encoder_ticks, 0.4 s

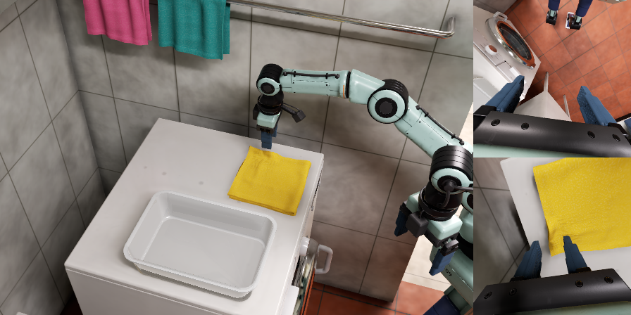R joints 54 33 14 47 -21 81 2, 287 -641 86, -6 -5 -100, 72 69 -7, 40. L joints -50 22 -1 74 -19 93 48, 292 -54 279, 0 0 -100, 0 100 0, 94. Torso joints 291. Camera 906 341 1159, -33 -63 -71, -89 46 1
2662,2425,2204,2581,1813,2974,2066,40,1479,2304,2038,2892,1834,3109,2597,94,291

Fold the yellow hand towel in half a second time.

2561,2397,2192,2667,1779,2948,2190,40,1479,2304,2038,2892,1834,3109,2597,94,291
